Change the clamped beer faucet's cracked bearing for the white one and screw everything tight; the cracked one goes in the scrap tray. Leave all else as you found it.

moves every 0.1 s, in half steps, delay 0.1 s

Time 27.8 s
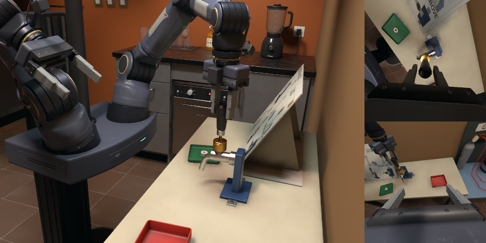C521 R450547417578558476469503405110e357512494 L527570443500600500554500416041e508502518

L500500500500570500500
hold
L500498503500504500500
L500498503500500500481
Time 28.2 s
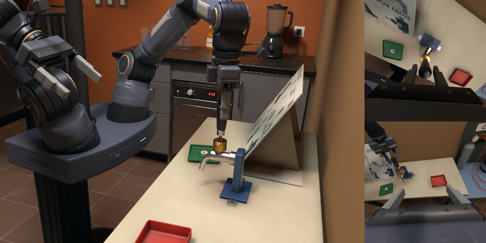C521 R450547417578558476469503405110e357512494 L527570443500600500505500400041e510504519

hold
hold
hold
hold
hold
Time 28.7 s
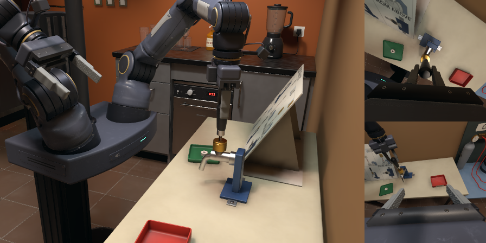C521 R450547417578558476469503405110e357512494 L527570443500600500505500400030e511504519

L498498501500492500500
L498498501500454500500
L498498501500412500490
L498498501500390500500
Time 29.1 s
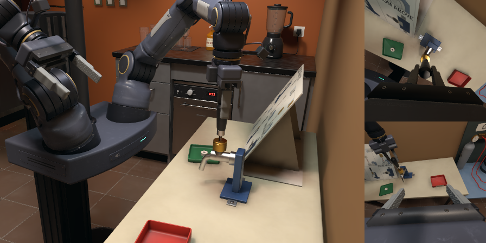C521 R450547418578558476469503405110e357512494 L527570443500600500517500402030e510504518

L498498501499384498500
L498498501499384498500
L498498501500384500500
L498498501499386498500
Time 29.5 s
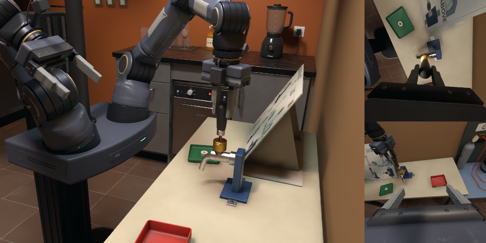C521 R450547418578558476469503405110e357512494 L527570443500600500583500445030e505501517

L498498501499384498500
L500498500500382500500
L500498500500384500500
L500498500500384497500
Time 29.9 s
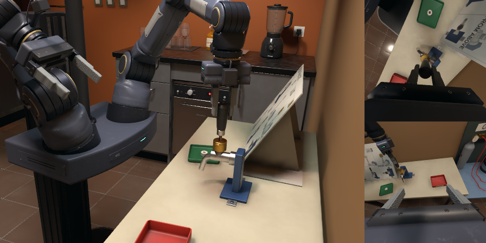C521 R450547418578558476469503405110e357512494 L527570443500600500597500524030e501499515

L500498500500382497500
L501498502500386500500
L501498502502384499500
L501498502502384499500
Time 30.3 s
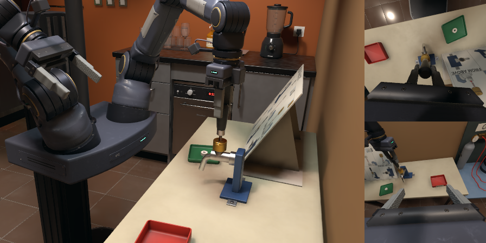C521 R449547418578558476469503405110e357512494 L527570443499600500549500587030e496497513

L501498502500384497500
L501498502502382499500
L501498502502384499500
L500498503500382500500
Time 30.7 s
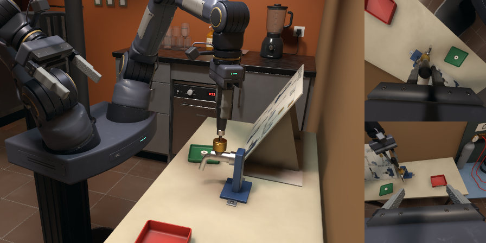C521 R449547417578558476469503405110e357512494 L527570443500600500469500595030e490496510

L500498503500384500500
L500498503500386500500
L500498503500386500500
L500498503500384500500
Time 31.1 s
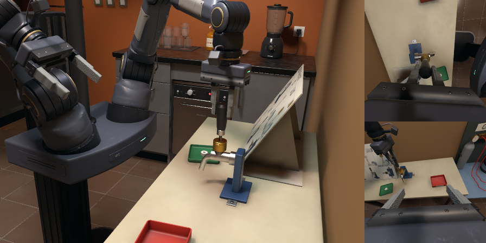C521 R449547417578558476469503405110e357512494 L527570443500600500409500542030e485496507

L500498503500392500511
L500498503500430500500
L500498503500470500500
hold
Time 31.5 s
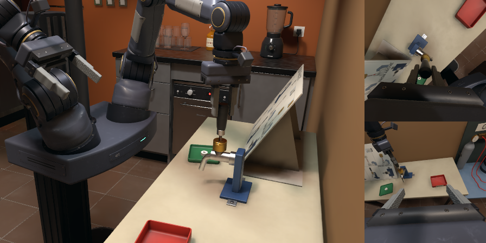C521 R449547417578558476469503405110e357512494 L527570443500600500404500473038e480497504

L500500503
hold
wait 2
L500500503500546500500
L500500503500592500500
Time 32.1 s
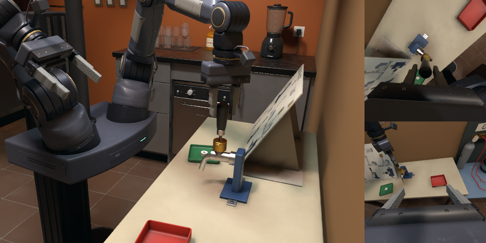C521 R449547417578558476469503405110e357512494 L527570443500600500405500470041e480497504

L500498503500616500500
L500498503500616500500
L498498501500616500500
L500498503500616500500
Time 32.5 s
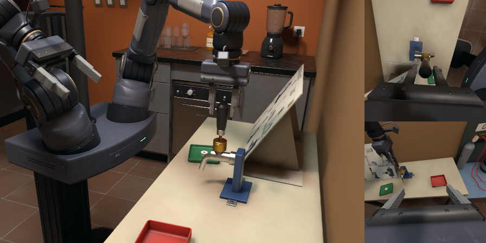C521 R449547417578558476469503405110e357512494 L527570443500600500409500541041e485496507

L500498503500616500500
L500500503500616500500
L498500501500616500500
L500498503500618500500
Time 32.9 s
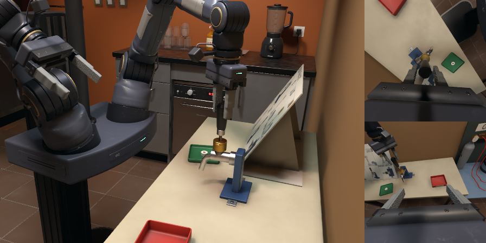C521 R449547417578558476469503405110e357512494 L527570443500600500467500595041e490496510

L500498503500614500500
L500500503500614500500
L498500501500618500500
L500498500500616500500
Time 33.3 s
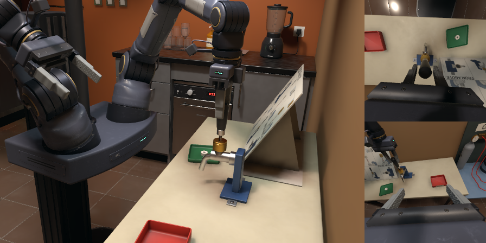C521 R449547417578558476469503405110e357512494 L527570443500600500548500588041e496497513

L500498500500616500500
L498500501500616500500
L500500503500618500500
L500498503500618500500
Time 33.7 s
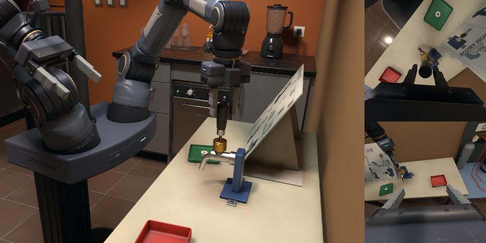C521 R449547417578558476469503405110e357512494 L527570443500600500597500524041e501499515

L500498503500616500500
L498498501500614500500
L498500501500614500500
L500500503500614500500
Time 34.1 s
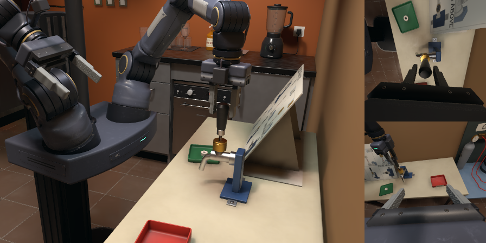C521 R450547417578558476469503405110e357512494 L527570443500600500583500444041e505501517

L500500503500614500500
L498498501500610500500
L498498501500568500500
L498498501500528500500
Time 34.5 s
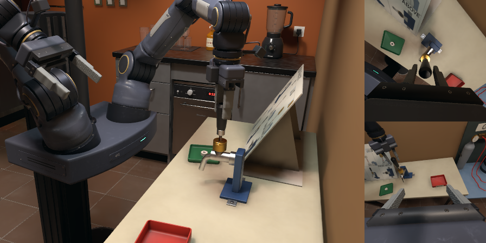C521 R450547417578558476469503405110e357512494 L527570443500600500517500401041e510504519

hold
L500498503499500498481
hold
L500500503500498500500
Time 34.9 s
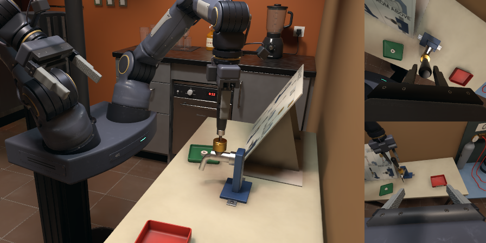C521 R450547417578558476469503405110e357512494 L527570443500600500505500400041e510504519

hold
hold
hold
L498498501500492500500
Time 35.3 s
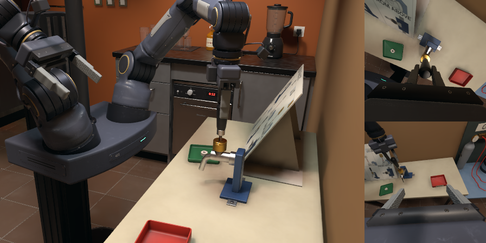C521 R450547417578558476469503405110e357512494 L527570443500600500506500400030e510504519

L498498501500454500500
L498498501500412500500
L498498501500390500500e485490496
L498498501500384500500
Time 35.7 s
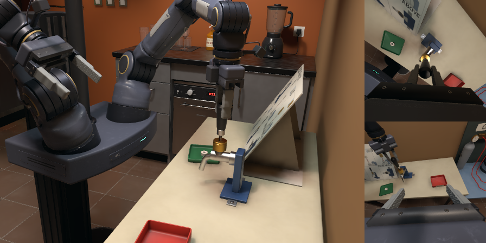C521 R450547418578558476469503405110e357512494 L527570443500600500536500407030e509503518

L498498501500384500500
L498498501500384500500
L500498503500386500500
L500498503502384499500
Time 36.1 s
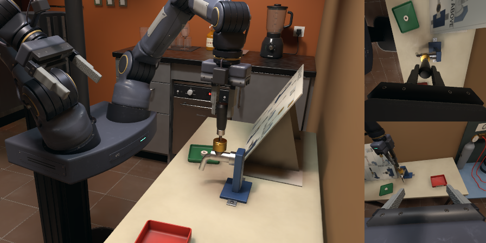C521 R450547418578558476469503405110e357512494 L527570443500600500593500462030e505501517

L500498503502384499500
L500498503502382499500
L498498501499382498500
L500498503499382498500
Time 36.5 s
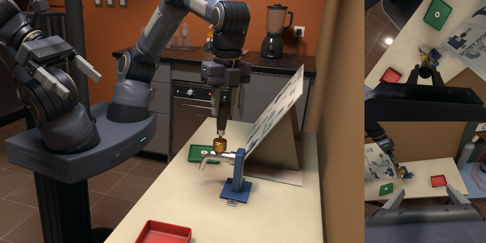C521 R449547417578558476469503405110e357512494 L527570443500600500591500542030e500499515

L500498503502384499500
L500498503502384499500
L500498503502386499500
L500498503502386499500
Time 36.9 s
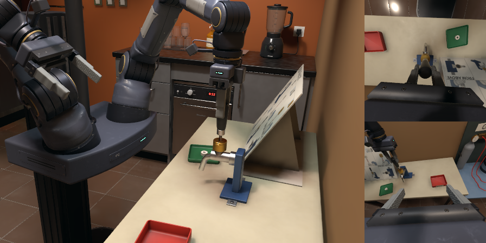C521 R449547417578558476469503405110e357512494 L527570443500600500529500596030e495497513

L500498503502386499500
L500498503502384499500
L500496503500386500500
L500496503500384500500
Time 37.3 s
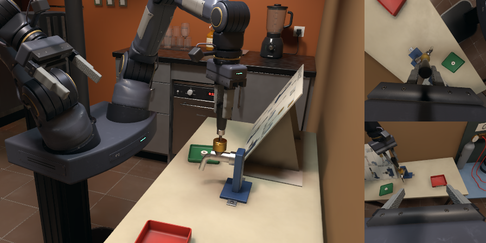C521 R449547417578558476469503405110e357512494 L527570443500600500450500586030e490496510

L500494503500384500500
L500494503500384500500
L500492503500386500500
L500492503500392500500
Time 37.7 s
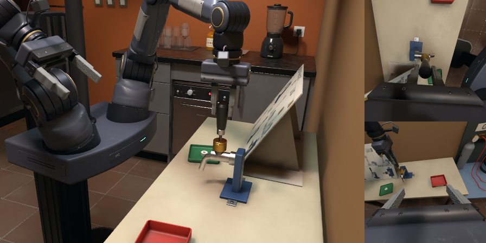C521 R450547417578558476469503405110e357512494 L527570443500600500402500522030e484496507

L498496501500430500500
L498500501500470500500
hold
hold
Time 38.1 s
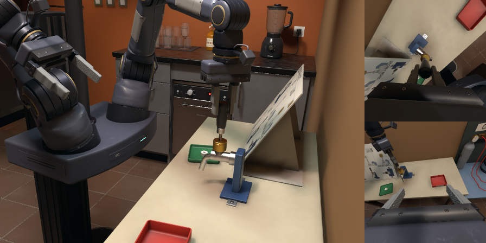C521 R449547417578558476469503405110e357512494 L527569443500600500405500470030e481496505

R514498495504492505460 L500486503
R530496487510484510460 L501472504
R550498480515476516460 L504462512500502497500
R567500480518470521460 L507460527501504494500
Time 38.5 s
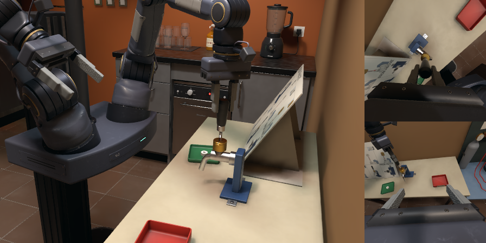C521 R452547416577561483474506404106e359507487 L527566443500600500405500470030e481496505

R587506483517466527468 L513472555498510491500
R597512490514466529500 L521488582498514487500
R601518502508468531500 L527498600498514484500
R600524511503468530500 L526498603500514483500
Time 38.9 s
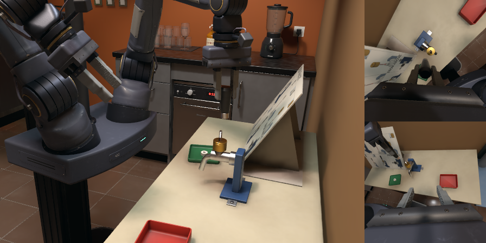C521 R469549412565575508495515401059e374490460 L530561453506600499403506476030e478490514

R600530521498468531500 L527500607501516482500
R596532529496470528500 L525500604501518482500
R592534536492472526500 L525498604501516482500
R589536543486472525500 L526498605501516482500
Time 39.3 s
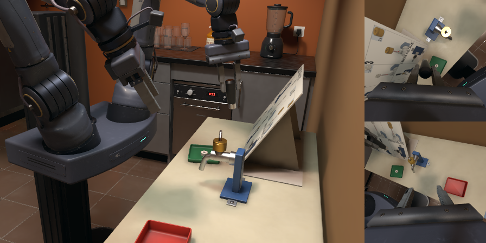C521 R490555414544587521513517402059e397485438 L536562473519598497402518487030e475483532

R585540551483472525500 L527498607501516482500
R579540556482472523500 L527500604501516482500
R575544561481472521500 L526498605503516480500
R572544564480472520500 L526498605503514480500
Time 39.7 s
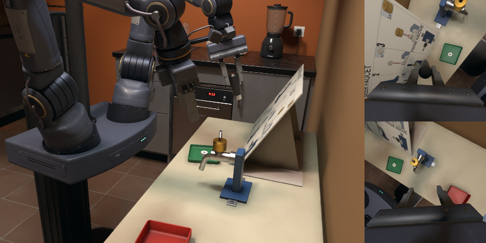C521 R508563424522596519530512405059e420488426 L543562495531595494405531499030e474481553

R566546568477472519500 L525498604503514480500
R560550570476472518500 L526500603503514480500
R547562560480472513500 L524498597504512482500
R534572542486472508500 L520498585505512484500
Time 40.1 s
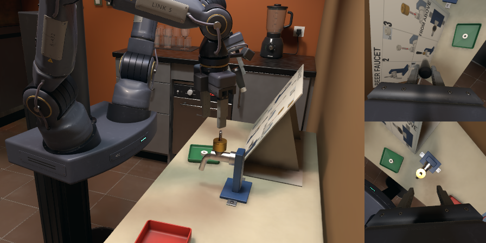C521 R522573437505600506548503412059e444493428 L549562516543590491411544509030e474486578

R515570521494476505500 L514498566505510486500
R503562508498482501500 L510498547503506490500
R497550500499488498500 L503496525
R496538498499490498500 L499498508502500499500
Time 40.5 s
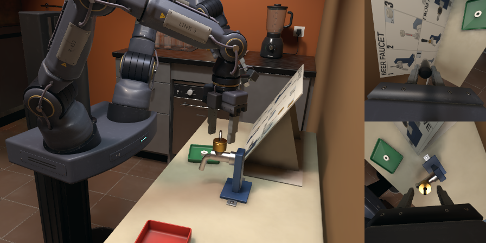C521 R527587443499600500562501422059e456498430 L553562530551585489416552517030e473493594

R497520500 L497498500
hold
R497498500
hold
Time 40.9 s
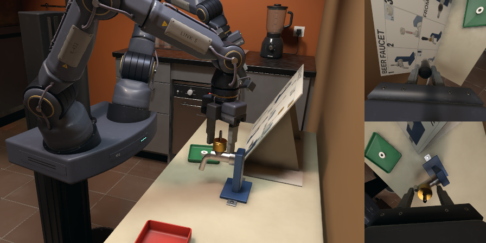C521 R527592443500600500566500424059e458499430 L553562531551585490416552517030e473494594

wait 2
R497498500
R496498498 L496498498
hold
R497498500
hold
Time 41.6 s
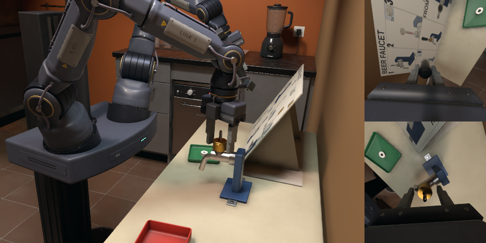C521 R527592443500600500565500424059e458499430 L553562531551585490416552517030e473494594

hold
hold
R497498502502500499466
hold
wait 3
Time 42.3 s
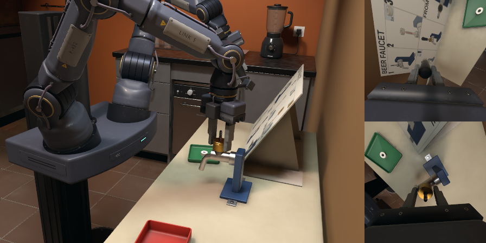C521 R527592443500600500565500424036e457499429 L553562531551585490416552517030e473494594

L497496500
R498498501500492500500
R498498501500454500500
R498498501500410500500
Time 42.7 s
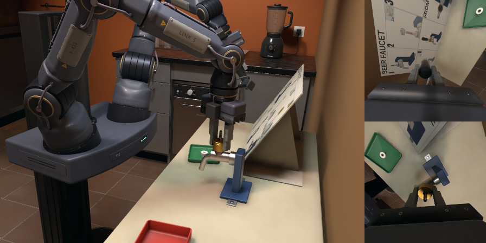C521 R527592443500600500566500425035e457499429 L553562531551585490416552517030e473494594

R497498500500388500500
R496498498500382500500
R496498498500382500500e502520469
R497498500500382500500
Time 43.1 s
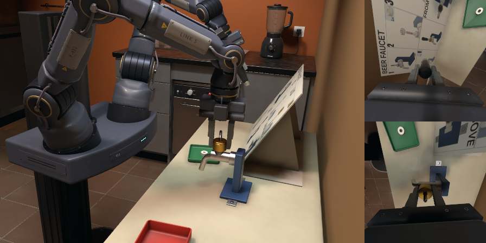C521 R527592443500600500599500486034e457501425 L553562531551585490416552517030e473494594

R497498500500384500500
R499498498500382500500 L497498500
R499498498500384500500e504522472
R499498498500384500500
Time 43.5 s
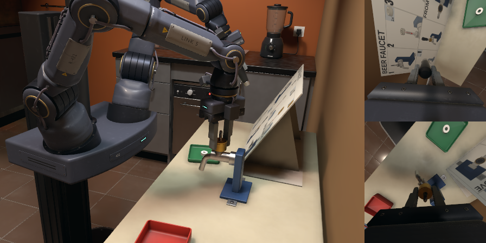C521 R527592443500600500577500564034e457505420 L553562531551585490416552517030e473494594

R499498498500382500500
R500498500500382500500e505524474
R500498500500386500500
R500498500500386500500
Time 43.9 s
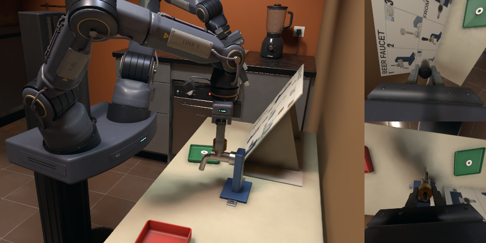C521 R527592443500600500504500600034e458510414 L553562531551585490416552517030e473494594

R498498501500384500500e505526476
R498498501500382500500
R498498501502382499500
R498498501502384499500
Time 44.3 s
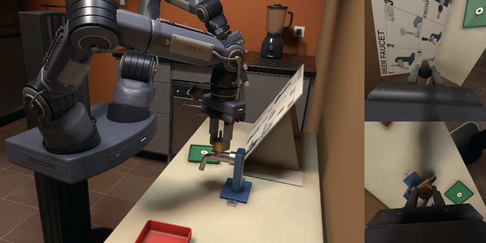C521 R527592443500600500430500571034e459515409 L553562531551585490416552517030e473494594

R500498503500384500500e507530480
R500498503500382500500
R497498502500384500500
R497498502500384500500e505528484
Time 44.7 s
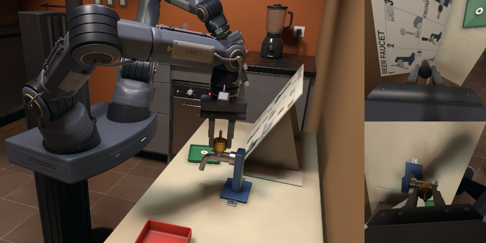C521 R527592442500600500400500496034e460520405 L553562531551585490416552517030e473494594

R497498502500384500500
R497498502500384500500
R497498502500384500500e506530485
R497498502500384500500
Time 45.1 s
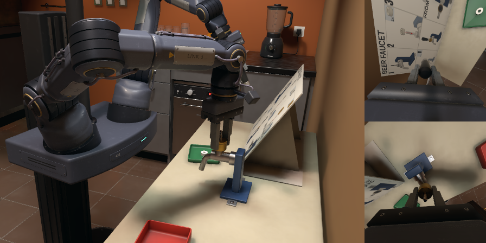C521 R527592443500600500435500424034e460525402 L553562531551585490416552517030e473494594

R496498501501382502500
R496498501500392500512e507526490
R496498501500430500500
R496498501501472502500
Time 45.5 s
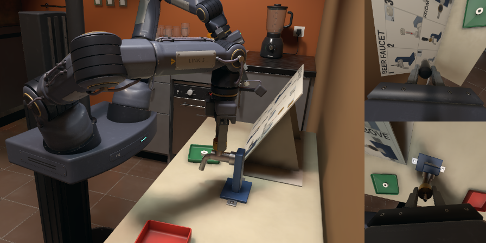C521 R527592443500600500511500401034e462531400 L553562531551585490416552517030e473494594

hold
hold
hold
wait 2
R497498500500546500500
